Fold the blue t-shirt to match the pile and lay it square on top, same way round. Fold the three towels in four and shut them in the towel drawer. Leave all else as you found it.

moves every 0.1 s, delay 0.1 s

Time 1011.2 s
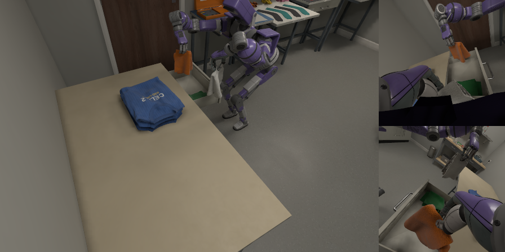C547 R492690610495599509544510411001t519542622i520560625m504556624r487554622e511675681 L543671526500600500585500447004t514459623i520440625m505440625r487445622e610668541

R494524510501499501500t498515494
R494519512501500501500
R494515510502500500500
R495511508
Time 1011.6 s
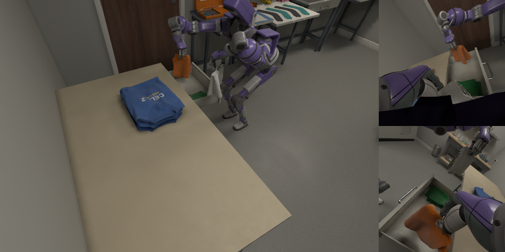C547 R489700614494599511547513413001t519542622i520560625m504556624r487554622e510680686 L543671526500600500585500447004t514459623i520440625m505440625r487445622e609668541

R497508506501500500500
R498504504
hold
R500500500
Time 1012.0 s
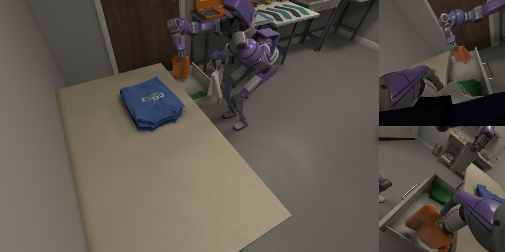C547 R488703617494599512547514413001t519542623i520560625m504556624r487554622e510682688 L543671526500600500585500447004t514459623i520440625m505440625r487445622e609668541

hold
hold
hold
hold
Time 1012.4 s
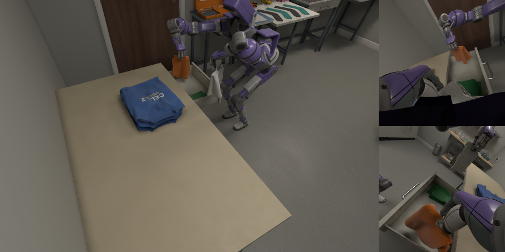C547 R488703617494599512547514413001t519542623i520560625m504556624r487554622e510682688 L543671526500600500585500447004t514459623i520440625m505440625r487445622e609668541

hold
hold
hold
hold
hold
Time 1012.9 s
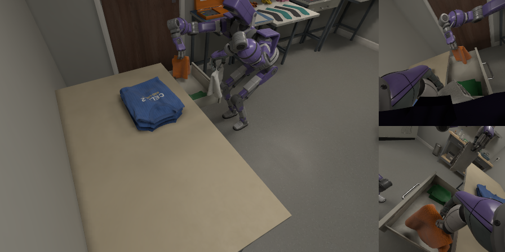C547 R488703617494599512547514413001t519542623i520560625m504556624r487554622e510682688 L543671526500600500585500447004t514459623i520440625m505440625r487445622e609668541

hold
hold
hold
hold
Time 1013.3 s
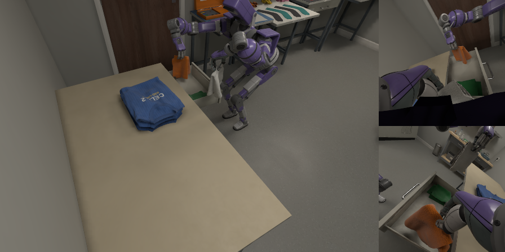C547 R488703617494599512547514413001t519542623i520560625m504556624r487554622e510682688 L543671526500600500585500447004t514459623i520440625m505440625r487445622e609668541

R500500501
R500501503
R500502506501500501500
R499503510503500502500
R499504513504500502500
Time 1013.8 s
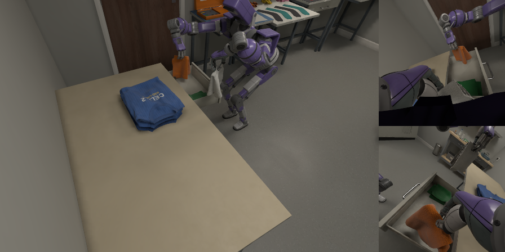C547 R488704618493599513547514413001t519542623i520560625m504556624r487554622e510682689 L543671526500600500585500447004t514459623i520440625m505440625r487445622e609668541

R500506513504500502500
R500508513504500502500
R500510511505499502500
R501511509506499503500
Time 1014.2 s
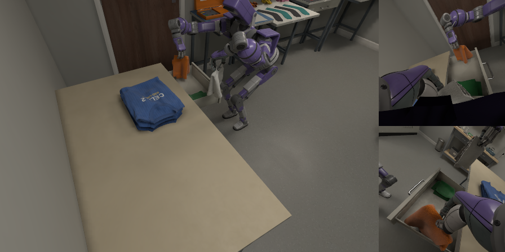C547 R487706624490598518546521414001t519542623i520560625m504556624r487554622e510683693 L543671526500600500585500447004t514459623i520440625m505440625r487445622e609668541

R501513505506500503500
R501514501505500502500i500488496
R501515496503500502500
R502515494503500502500m500496499
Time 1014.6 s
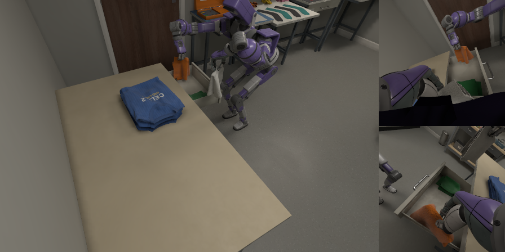C547 R488711626486596526546529416001t519542623i520560625m504556624r487554622e510685693 L543671526500600500585500447004t514459623i520440625m505440625r487445622e609668541

R503513492503500502500
R504510490503500502500
R504507488t498516493i500487496r500499500
R504504486
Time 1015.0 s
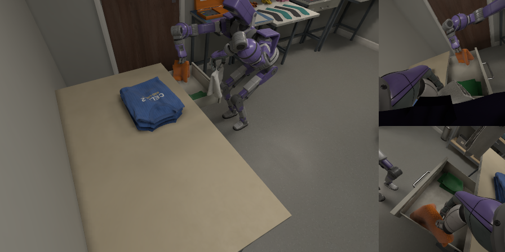C547 R489716623484594530545534417001t519541623i520560625m504556624r487554622e510687690 L543671526500600500585500447004t514459623i520440625m505440625r487445622e609668541

R504502485
R504500485m500496498
R505500485t498517493
R504500485
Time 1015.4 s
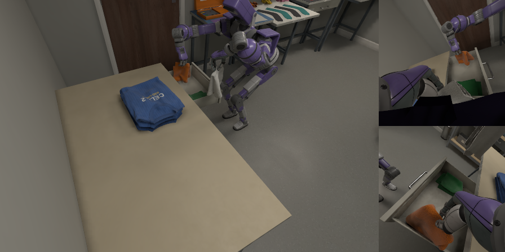C547 R490718618484594530545534417001t519541623i521559625m504556624r487553622e511687685 L543671526500600500585500447004t514459623i520440625m505440625r487445622e609668541

R504501484
R504500485
R504500488
R503500491
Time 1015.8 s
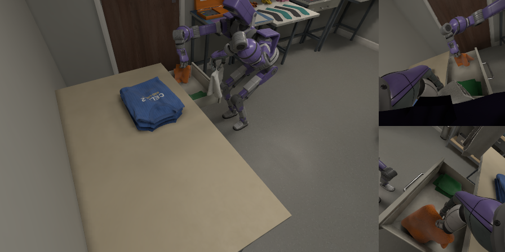C547 R492718611484594530545534417001t519541623i521559625m504556624r487553622e512686679 L543671526500600500585500447004t514459623i520440625m505440625r487445622e609668541

hold
hold
hold
hold
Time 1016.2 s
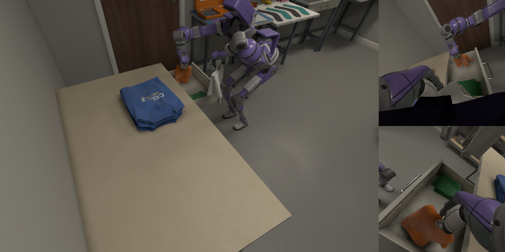C547 R493718609483594530545534417001t519541623i521559625m504556624r487553622e513686677 L543671526500600500585500447004t514459623i520440625m505440625r487445622e609668541

hold
Rr500499500
hold
hold
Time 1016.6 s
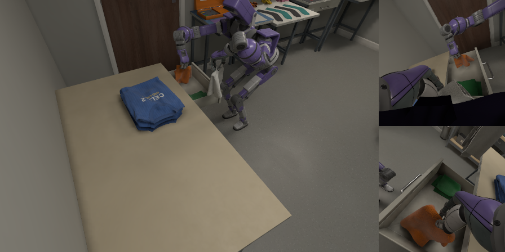C547 R492718609483594530545534417001t519541623i521559625m504556624r487553622e513686677 L543671526500600500585500447004t514459623i520440625m505440625r487445622e609668541

hold
hold
hold
hold
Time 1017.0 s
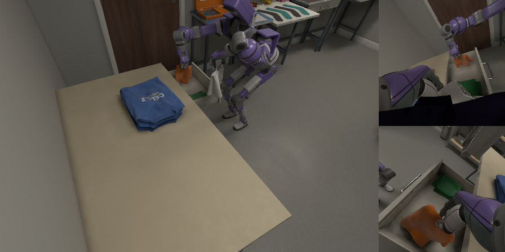C547 R492718609483594530545534417001t519541623i521559625m504556624r487552622e513686677 L543671526500600500585500447004t514459623i520440625m505440625r487445622e609668541

R502500497
R504500493
R506501489
R507502487e503496491
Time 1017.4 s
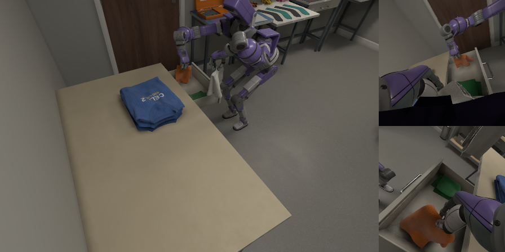C547 R493718608483594530545534417001t519541623i521559625m504556624r487552622e513686676 L543671526500600500585500447004t514459623i520440625m505440625r487445622e609668541

R508503487
R508503487
R508505486500500499500
R509506486
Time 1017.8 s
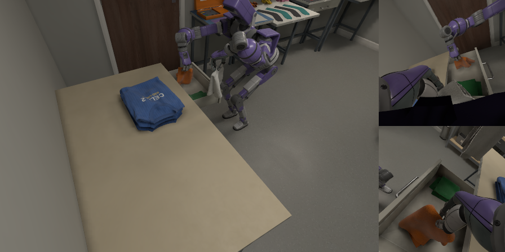C547 R496719602483594530544534417001t519541623i521559625m504556624r487552622e515685672 L543671526500600500585500447004t514459623i520440625m505440625r487445622e610668541

R508507487
R508508488
R507508488
R507509489
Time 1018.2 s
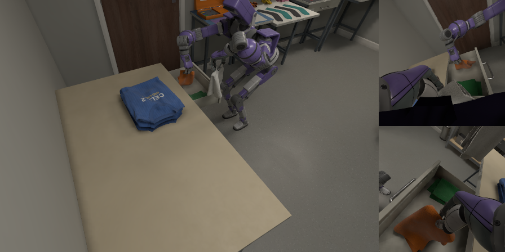C547 R499721597484594530545534417001t519541623i521559625m504556624r487552622e517686668 L543671526500600500585500447004t514459623i520440625m505440625r487445622e610668541

R506508491
R504506494
R502503497
hold
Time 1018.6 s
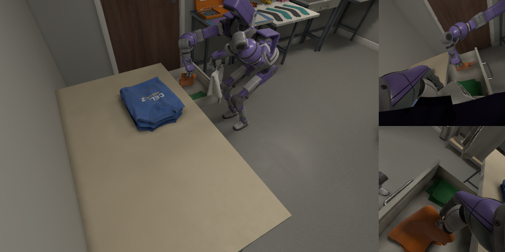C547 R502725593484594530545534417001t519541623i521559625m504556624r487552622e518687665 L543671526500600500585500447004t514459623i520440625m505440625r487445622e610668541

hold
R500500500
hold
hold
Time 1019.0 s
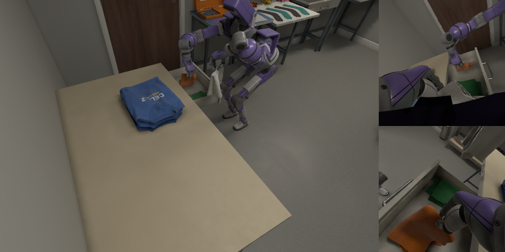C547 R502725593484594530545534417001t519541623i521559625m504556624r487552622e518687664 L543671526500600500585500447004t514459623i520440625m505440625r487445622e610668541

R501501497
R503503494
R506506491501500501500
R507507489
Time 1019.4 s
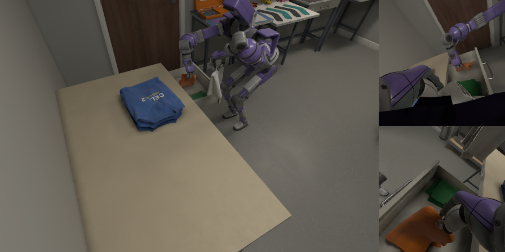C547 R503726591484594530545534417001t519541623i521559625m504556624r487552622e519687663 L543671526500600500585500447004t514459623i520440625m505440625r487445622e610668541

R508508488501500501500
R508509488501500501500
R508509488501500501500
R507509487501500501500
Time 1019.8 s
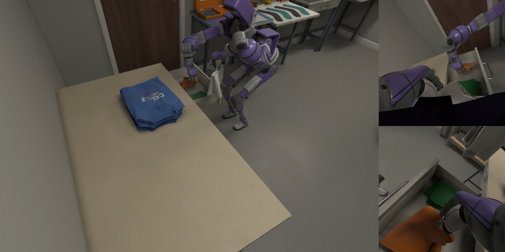C547 R506730587483593532544536418001t519541623i521559625m504556624r487552622e522688659 L543671526500600500585500447004t514459623i520440625m505440625r487445622e610668541

R507509488e506496488
R507510488e505493490
R507509489e505494491
R507510489500500500500e507495490
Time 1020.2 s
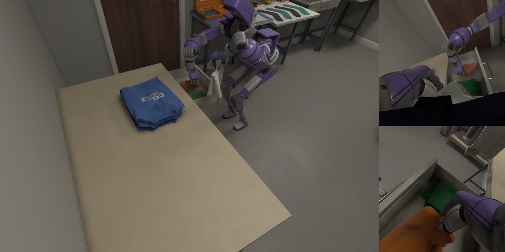C547 R509734582482593533544537418001t519541623i521559625m504556624r487552622e525687654 L543671526500600500585500447004t514459623i520440625m505440625r487445622e609668541

R507510489e507496490
R507511490e507496490
R506511490e508497491
R506511490499500500500e508498490
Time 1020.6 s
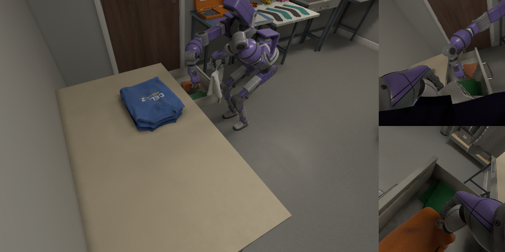C547 R512738577482593533544538418001t519541623i521559625m504556624r487552622e528685650 L543671526500600500585500447004t514459623i520440625m505440625r487445622e609668541

R506512490498500499500e507503492
R505512491
R503511493498500499500
R503508495
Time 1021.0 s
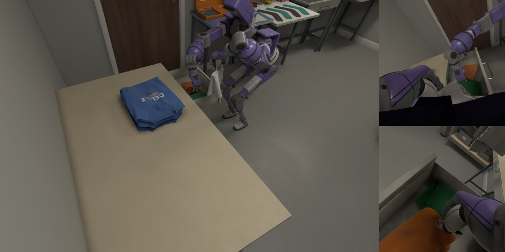C547 R514743573483593531544536418001t519541623i521559625m504556624r487552622e531685646 L543671526500600500585500447004t514459623i520440625m505440625r487445622e610668541

R501504498
hold
hold
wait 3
R501500500499500499500t498516493
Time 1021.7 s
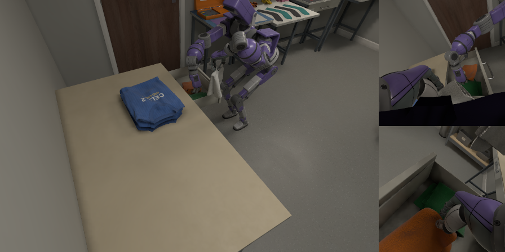C547 R514744572483594530544534417001t519541623i521559625m504556624r487552622e532687645 L543671526500600500585500447004t514459623i520440625m505440625r487445622e610668541

R501500499498500499500t498516494
R501500499497500498500t497511496i500490497m501498499r500502500
R501500499497500498500t496500500i500496499m501502501r500506500
R501500499496500498500t496491501i500502500m500506501r500508500
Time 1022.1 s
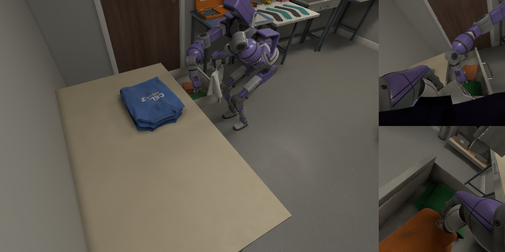C547 R515744572485595527545531416002t519541623i521559626m504556624r487553622e531687647 L543671526500600500585500447004t514459623i520440625m505440625r487445622e610668541

R501499499496500498500t495493501i500500499m500503501
R500499499496500497500t496488500i500506499m500507500r500508500
R500500499496500497500t499496500i500502500m500502500r500503500
R500499500496500498500t500494500i500507501m500506500r500507500
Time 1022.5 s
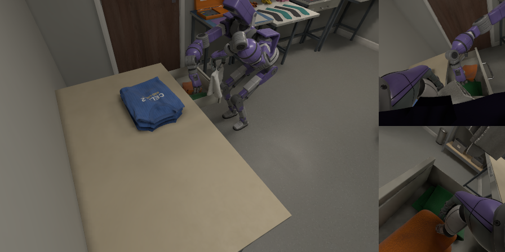C547 R515744571488597522546525415017t514530624i521562625m504563625r487563622e529688649 L543671526500600500585500447004t514459623i520440625m505440625r487445622e610668541

R500497500496500498500t501498500i500503500m500503500r500503500e493499509
R500495500496500498500t500493500i500507500m500507500r500508500
R500494500496500497500t500498500i500501500m500502500r500502500
R500492500495501497500t500494500i500506500m500506500r500506500
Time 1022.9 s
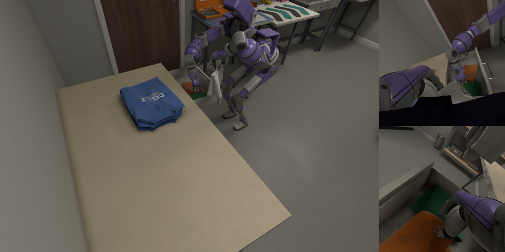C547 R515743571491598517547519414028t515525624i521569625m504569625r487570622e526689652 L543671526500600500585500447004t514459623i520440625m505440625r487445622e610668541

R500490501495501497500t500495500i500505500m500505500r500505500
R498485506496502498500
R497481510496503498500
R495479514496503498500
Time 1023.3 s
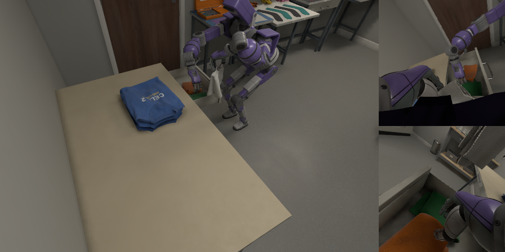C547 R515738572495599510545512412038t515520624i521574625m504574625r487575622e523689657 L543671526500600500585500447004t514459623i520440625m505440625r487445622e610668541

R496481515497503498500
R495484518497503498500e486495525
R494488521497503498500e487498529
R493494524497504498500e488502532
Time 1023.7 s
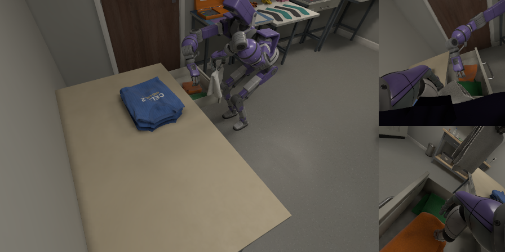C547 R513730579497600505542506409039t515520624i521574625m504574625r487575622e517687667 L543671526500600500585500447004t514459623i520440625m505440625r487445622e609668541

R493499525497505498500e489505534
R493503525497505498500e491506533
R493504525497505498500e493508533
R494505524497504499500e495508532
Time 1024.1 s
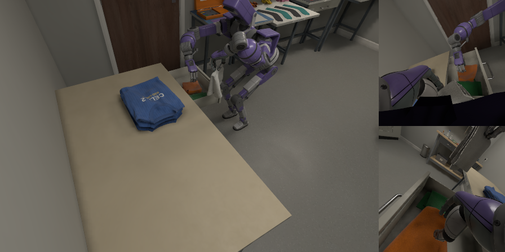C547 R510730589500600501535501406039t515520624i521574625m504574625r487575622e512688680 L543671526500600500585500447004t514459623i520440625m505440625r487445622e609668541

R495507524497504499500e496507530
R495510524497503499500e497507529
R495511522498503499500
R496510518499503499500
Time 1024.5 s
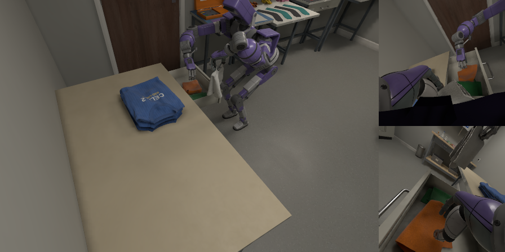C547 R508733597501600496531496405039t515520624i521574625m504574625r487575622e511691693 L543671526500600500585500447004t514459623i520440625m505440625r487445622e610668541

R497507512499502499500
R498503506
R499502502
hold
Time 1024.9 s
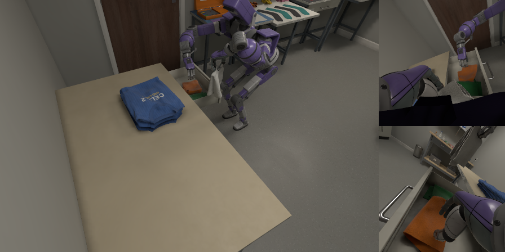C547 R507736603502600495528494404039t515520624i521574625m504574625r487575622e511694700 L543671526500600500585500447004t514459623i520440625m505440625r487445622e609668541

hold
hold
R500504501i500501500
R500508501499500500500t500498500i500502500m500501500r500501500
R500514501498500499500
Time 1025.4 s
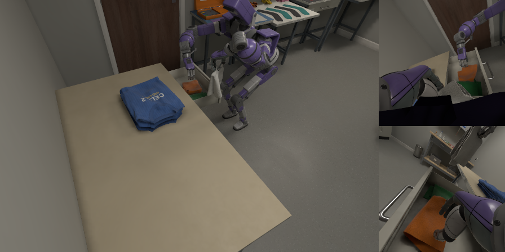C547 R507736603502600495528495404039t515520624i521574625m504574625r487575622e511694700 L543671526500600500585500447004t514459623i520440625m505440625r487445622e609668541

R500518501498500499500m500502500r500502500
R499520501498500500500t501499500i500501500
R499520501498500500500t501499500
R500516501498500499500m500501500
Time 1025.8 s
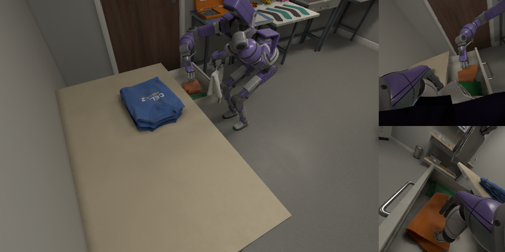C547 R507743603502600492528492404043t515518624i521576625m504576625r487577622e512698701 L543671526500600500585500447004t514459623i520440625m505440625r487445622e609668541

R500512501t500499500
R500506500499500500500
hold
hold
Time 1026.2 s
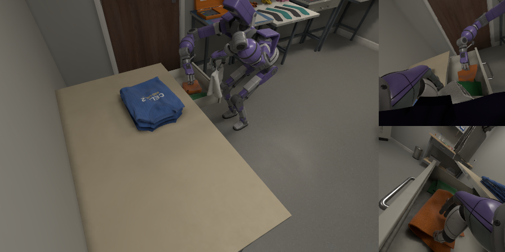C547 R507748603503599490528490405044t515517624i521576625m504577626r487577622e513702702 L543671526500600500585500447004t514459623i520440625m505440625r487445622e609668541

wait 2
R500502500
R500503500
R500503500
R500502500
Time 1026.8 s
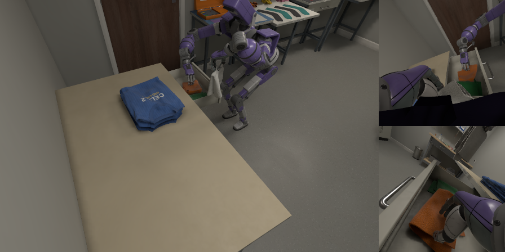C547 R507749603503599490528490405044t515517624i521576625m504577626r487577622e513702702 L543671526500600500585500447004t514459623i520440625m505440625r487445622e609668541

R500503500
R500503500
R500503499
R500502499t500503500i500499500m500499500r500495500
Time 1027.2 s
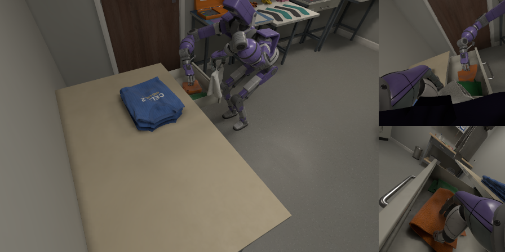C547 R507750603503599490528490405044t515517624i521576625m504577626r487577622e513702702 L543671526500600500585500447004t514459623i520440625m505440625r487445622e609668541

R501502499t500510499i500495499m500497499r500494500
R501503498t501517497i500491499m500495499
R501503498t501521495i499488498m500493498r500497500
R500503498t501516496i499490498m500493499r500496500
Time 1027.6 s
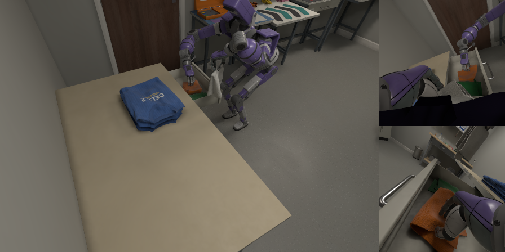C547 R507751603503599490528490405026t516530622i521570625m504573625r487571622e513703701 L543671526500600500585500447004t514459623i520440625m505440625r487445622e609668541

R500503498t501508499i500493499m500494500r500495500
R501503498t500501500m500496500r500495500
R501503498t500497502i500499501m500497500r500495500
R501502498t499496501
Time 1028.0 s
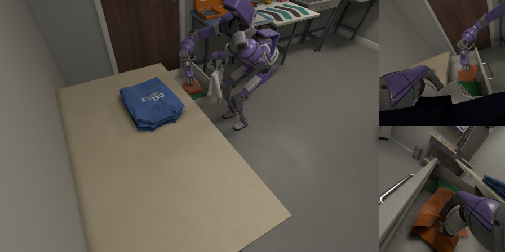C547 R507752602503599490528490405010t516539621i521562623m504566624r487566622e514704700 L543671526500600500585500447004t514459623i520440625m505440625r487445622e609668541

R501502498t499493502i500503501m500500501r500501500
Rt499491503i500505501
R500502499t499491503m500501501r500503500
R500502498t500497501i500502501r500498500
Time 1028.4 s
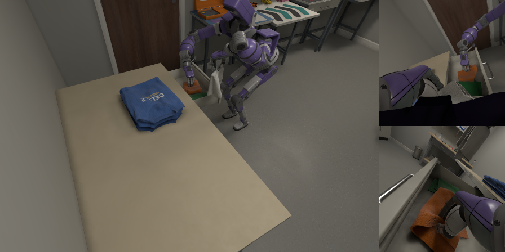C547 R508752601503599490528490405016t515533623i520563624m504566625r487565622e514704700 L543671526500600500585500447004t514459623i520440625m505440625r487445622e609668541

R501503498t501506499i500497500m500498500r500495500
Rt501514496i500492499m500496499
R501502499t502518494i500490497m500495498
R501502498i500491497m500495499r500497500
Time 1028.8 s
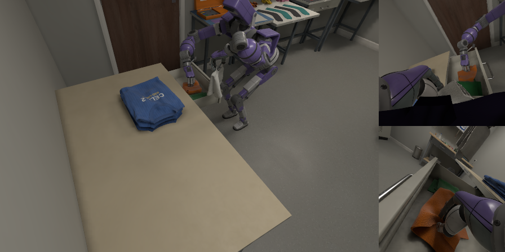C547 R508752600503599490528489405008t516539622i521560624m504563624r487561622e514704699 L543671526500600500585500447004t514459623i520440625m505440625r487445622e609668541

Rt501511496i500492497
R501503498m500496499
Rt501511496i500492498r501498500
R501502498m500496499
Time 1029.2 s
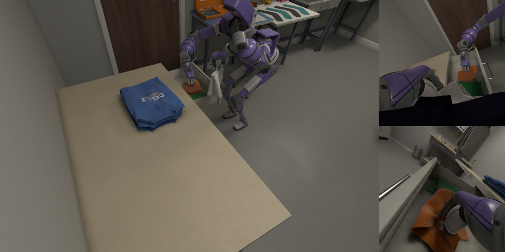C547 R508752599503599490528489405003t516542621i521559624m504561624r487559622e514704698 L543671526500600500585500447004t514459623i520440625m505440625r487445622e609668541

Rt501512496i499491497r500498500
R501503498i499491497m500496499
R501503498t501513495i500490497m500496499r500498500
R501502498m500495499
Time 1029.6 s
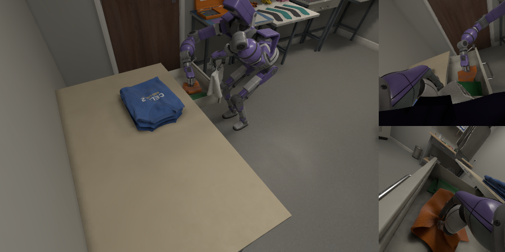C547 R508752599503599490528489405003t516542622i520559625m504560624r487557622e514704698 L543671526500600500585500447004t514459623i520440625m505440625r487445622e609668541

R501502498t501513495r500498500
Ri499489496
Rt501514494m501495498
R500503500r500499500
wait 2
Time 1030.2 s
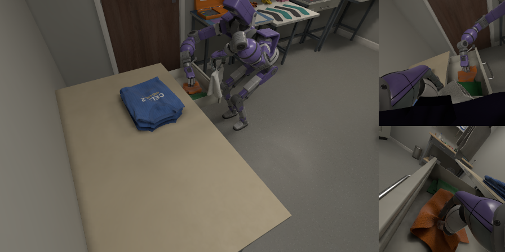C547 R509752598503599490528489405002t516542622i521558625m504558625r487555622e514704697 L543671526500600500585500447004t514459623i520440625m505440625r487445622e609668541

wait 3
R500502501
R499502502499500500500
R499502503t501509497i499492498m500497499r500500499
R499502504499501499500t500498501i500499500m500501500r500504499
R499501505499501499500t499491502i500503500m500504500r500507500
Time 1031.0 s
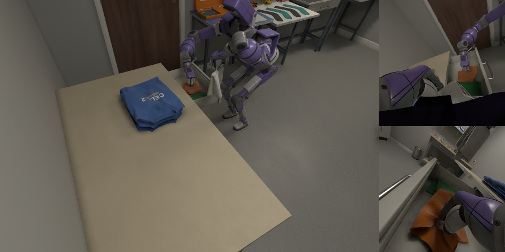C547 R509752598503599489528488405002t516541622i521559625m504558625r487556622e514704698 L543671526500600500585500447004t514459623i520440625m505440625r487445622e609668541

R498501505498500499500t499490502m500503500r500506500
R498501504498500499500t499485502i500508500m500507501r500507500
R498501504498500499500t500488502i500506501m499504501r500503500
R499500505t500484501i500510500m499509500r500507500
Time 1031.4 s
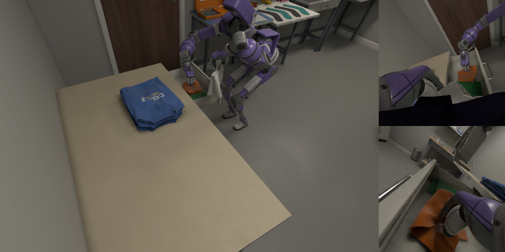C547 R508752600504599486528485405017t515531624i521563625m504564625r487564621e514705700 L543671526500600500585500447004t514459623i520440625m505440625r487445622e609668541

R499500504498500499500t500490500i500506500m499505500r500503500
R499500504t500487500i500511500m500510500r500507500
R499500504498500499500t500492500m500507500r500504500
R499499504t500490500i500510500m501510500r500507500
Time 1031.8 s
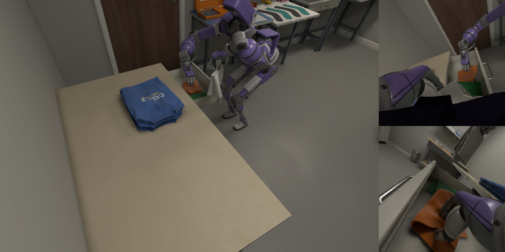C547 R508752602505599484528483405040t515518624i521573625m503573625r487570622e514706702 L543671526500600500585500447004t514459623i520440625m505440625r487445622e609668541

R498499504498500500500t500492499i500505500m501504500r500506500
R498499504498500500500t500491499i500502500m500503500r500506500
R499499504498500499500t501491499i500502500m500502500r500506500
R499499503498500499500m500503500r500505500
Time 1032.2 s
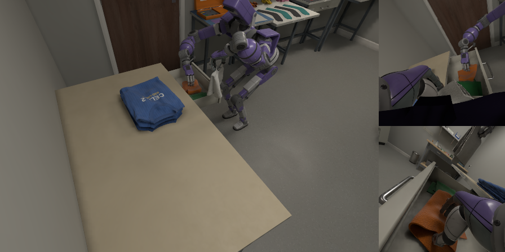C547 R507751603505598481528480406055t515509623i521580625m504579625r487578622e515706705 L543671526500600500585500447004t514459623i520440625m505440625r487445622e609668541

R499499503t501494500i500503500m500504500r500505500
R499500503499500499500t500497500
R499499503499500499500t500499500
Rt500502500
